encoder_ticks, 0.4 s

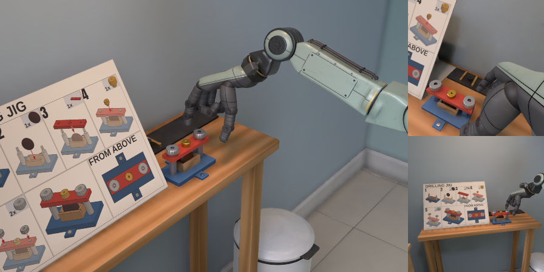R joints 59 5 102 17 -67 6, 440 -416 86, 32 14 -94, 50 -86 4, 54, tips 19 7 149, 19 108 150, 8 53 89, -14 48 80. Torso joints 712. Base. Camera 945 727 801, -34 -79 -51, -92 40 0
2723,2104,3213,2246,1285,2116,54,19,7,149,19,108,150,8,53,89,-14,48,80,712,0,0,2048

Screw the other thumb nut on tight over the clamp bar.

2695,2135,3202,2211,1239,2009,33,21,21,132,21,92,134,8,53,89,-14,48,79,712,0,0,2048
